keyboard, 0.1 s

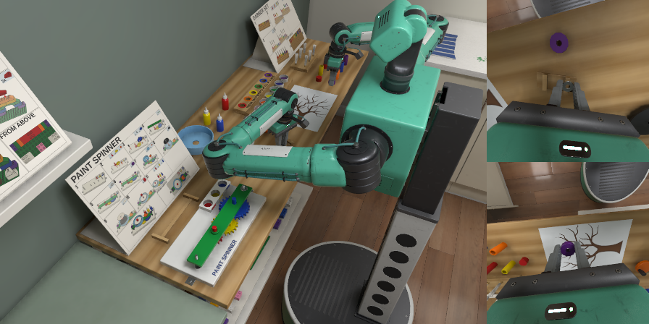R 372 925 1494, 0 100 0, -36 0 -93, 27. L 142 1028 1203, 0 100 0, -75 0 -66, 21. Base. Camera 1050, 0 68 73, 100 0 0

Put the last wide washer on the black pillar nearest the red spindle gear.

R> x27 L> a1 r12 x21
